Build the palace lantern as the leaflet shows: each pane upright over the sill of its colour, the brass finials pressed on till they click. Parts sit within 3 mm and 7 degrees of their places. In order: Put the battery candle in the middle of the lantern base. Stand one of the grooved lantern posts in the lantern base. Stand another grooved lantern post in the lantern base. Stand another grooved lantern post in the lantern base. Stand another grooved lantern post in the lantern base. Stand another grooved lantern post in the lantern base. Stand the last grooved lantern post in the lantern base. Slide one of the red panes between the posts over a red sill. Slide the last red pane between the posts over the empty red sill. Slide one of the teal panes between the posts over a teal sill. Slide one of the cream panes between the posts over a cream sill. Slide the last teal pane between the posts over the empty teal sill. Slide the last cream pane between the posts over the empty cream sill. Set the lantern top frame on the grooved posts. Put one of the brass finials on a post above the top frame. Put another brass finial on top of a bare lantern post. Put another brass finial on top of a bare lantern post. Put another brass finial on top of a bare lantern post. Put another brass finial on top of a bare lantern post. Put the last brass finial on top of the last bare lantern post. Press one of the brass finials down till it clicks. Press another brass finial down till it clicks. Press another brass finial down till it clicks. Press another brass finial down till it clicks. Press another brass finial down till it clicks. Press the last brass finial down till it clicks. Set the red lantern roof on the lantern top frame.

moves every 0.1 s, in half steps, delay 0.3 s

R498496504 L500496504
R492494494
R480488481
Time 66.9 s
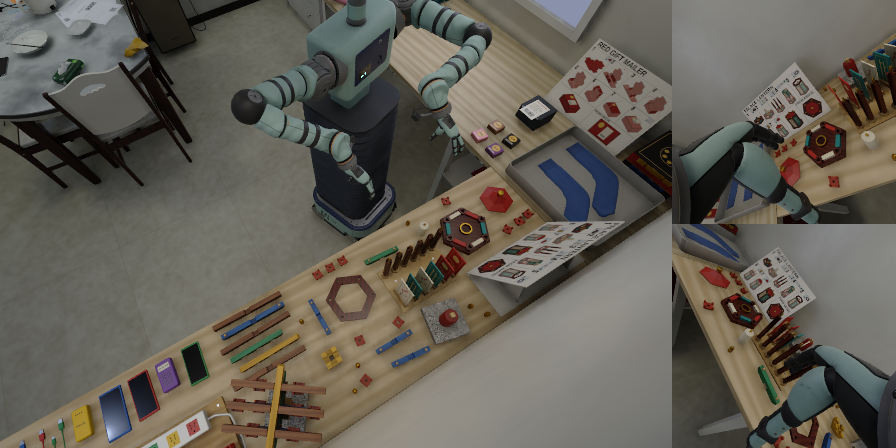C563 R511752419500600500575500434080t513490603i518589604m503590605e434664430 L582729444500600500425500566081t513510603i518411604m503411605e609686521

R466478465 L501498503
R450472448
R441468439
R441466436
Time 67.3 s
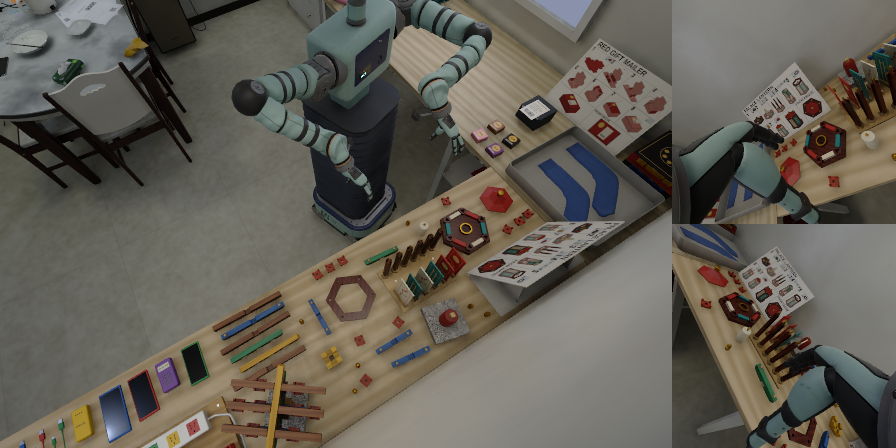C563 R508751415500600500575500434080t513490603i518589604m503590605e436658432 L582729444500600500425500566081t513510603i518411604m503411605e609686521

R449472447
R461478462
R478486477
R492492494
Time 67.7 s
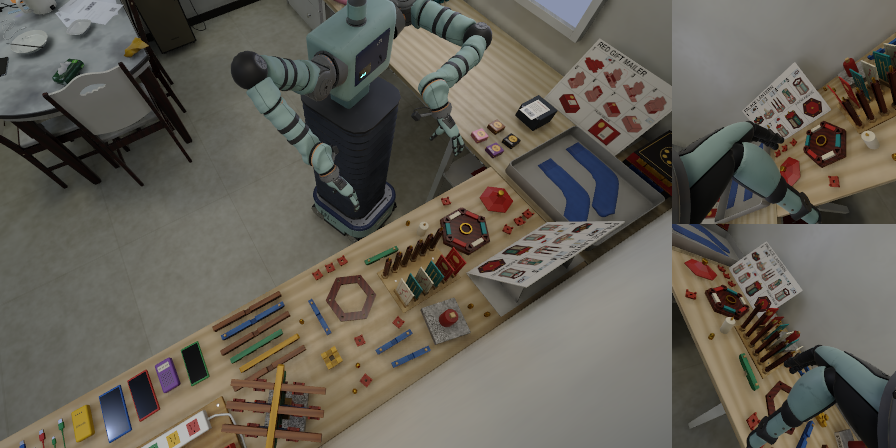C563 R496744402500600500575500434080t513490603i518589604m503590605e438645441 L582729445500600500425500566081t513510603i518411604m503411605e609686521

R499496502
hold
L498496504
hold
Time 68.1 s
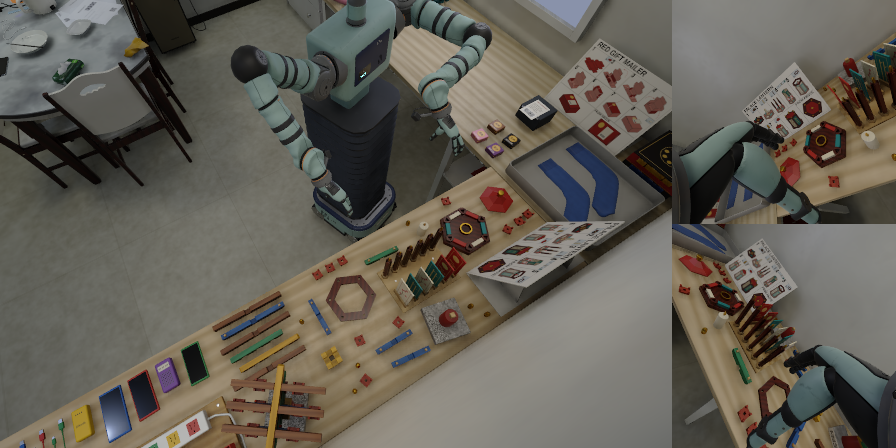C563 R492742397500600500575500434080t513490603i518589604m503590605e439642444 L582729444500600500425500566081t513510603i518411604m503411605e609686521

R500496504
R501494507
hold
hold
hold
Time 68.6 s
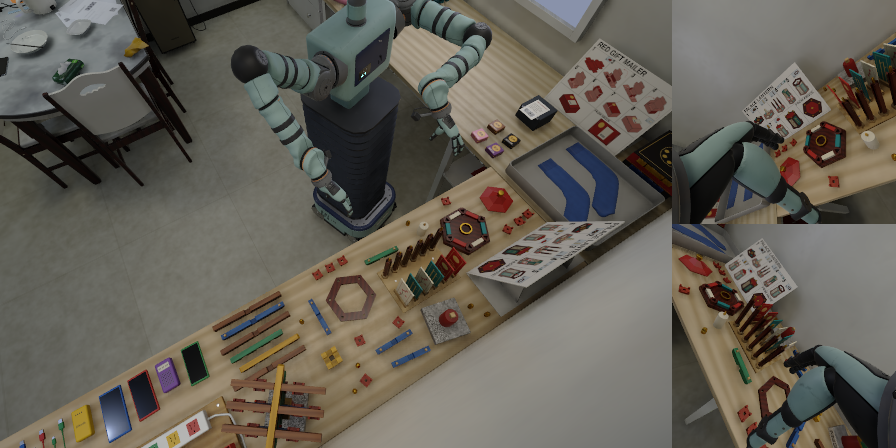C563 R492742397500600500575500434080t513490603i518589604m503590605e439642444 L582729444500600500425500566081t513510603i518411604m503411605e609686520

hold
B505495494
B514486484
B522476473
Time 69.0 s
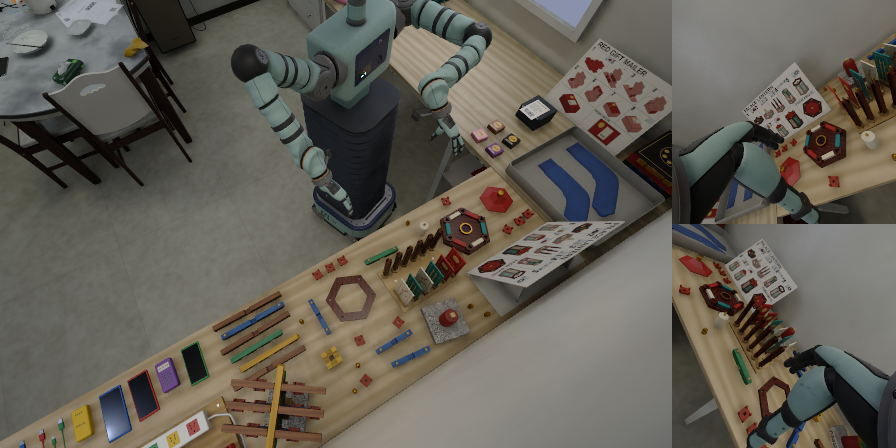C563 R492742397500600500575500434080t513490603i518589604m503590605e439642444 L582729444500600500425500566081t513510603i518411604m503411605e609686521

B529467463
B535460456
B539456452
B539455451
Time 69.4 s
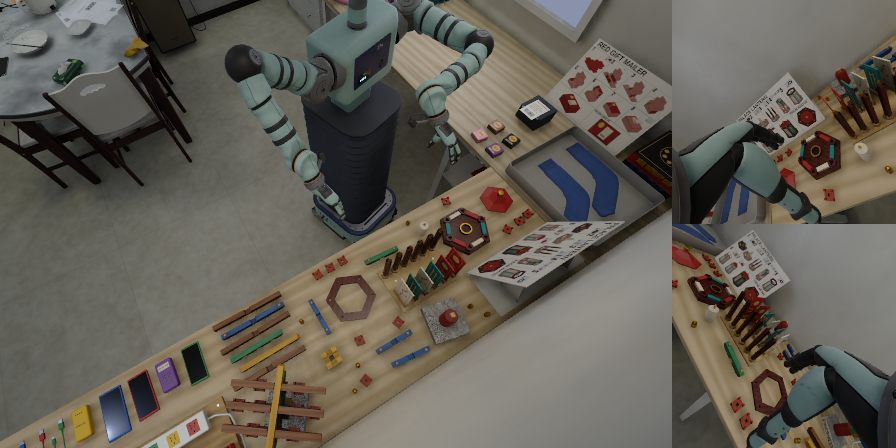C563 R484741390500600499571500430080t513490603i518589604m503590605e435642439 L577728432500600499429500570081t513510603i518411604m503411605e608686508

B538457452
B535461456
B529467463
B522475472
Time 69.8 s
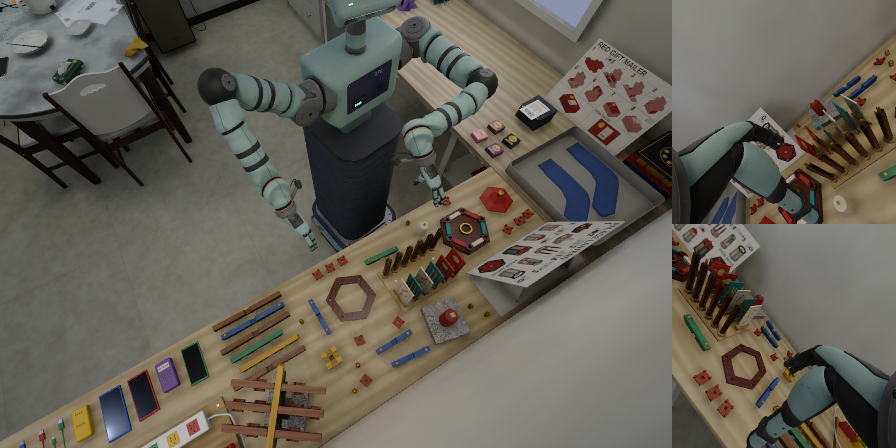C563 R462743366500600501560501420080t513490603i518589604m503590605e421642426 L559730394500600501440499580081t513510603i518411604m503411605e602686468

B514485483
hold
hold
hold
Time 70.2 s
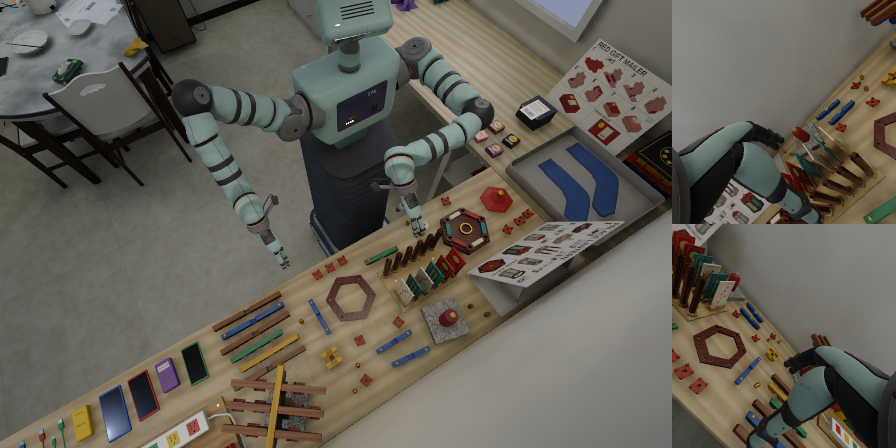C563 R444742355500600501551501414080t513490603i518589604m503590605e409642417 L543729372500600501449500586081t513510603i518411604m503411605e594686439

hold
hold
hold
hold
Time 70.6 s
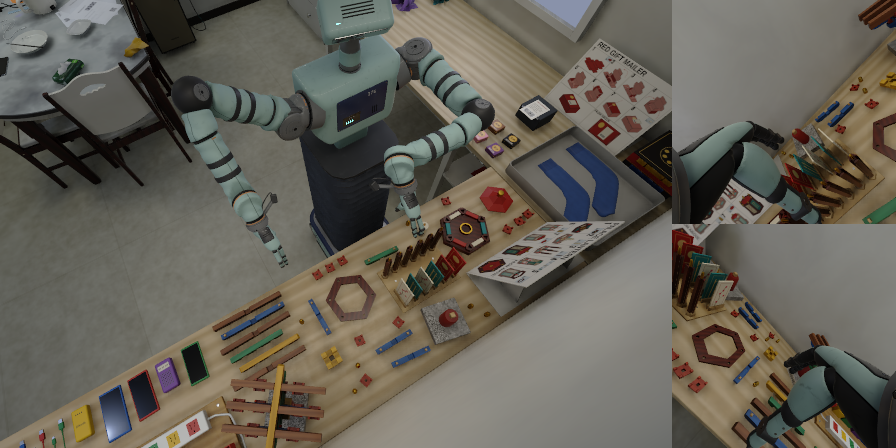C563 R444741356500600500551500414080t513490603i518589604m503590605e408642417 L544729373500600500449500586081t513510603i518411604m503411605e594686436

hold
hold
hold
L515508519500498500500t500497501i500503501m500503500
